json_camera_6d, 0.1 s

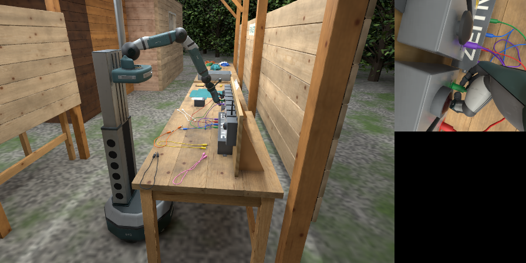R 201 -247 1844, 62 18 77, -5 98 -19, 9, tips 18 30 106, 18 64 108, 6 44 72. Base. Camera 1509, 1 -92 -39
{"arm": {"position": [0.201, -0.247, 1.844], "rotation": [0.785, -0.077, -0.614, -0.053, 0.980, -0.190], "gripper": 0.009, "thumb": [0.018, 0.030, 0.106], "index": [0.018, 0.064, 0.108], "middle": [0.006, 0.044, 0.072]}, "base": [0.000, 0.000, 0.000]}

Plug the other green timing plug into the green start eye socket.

{"arm": {"position": [0.201, -0.246, 1.844], "rotation": [0.785, -0.077, -0.615, -0.053, 0.980, -0.190], "gripper": 0.010, "thumb": [0.018, 0.030, 0.106], "index": [0.017, 0.064, 0.108], "middle": [0.006, 0.044, 0.076]}, "base": [0.000, 0.000, 0.000]}
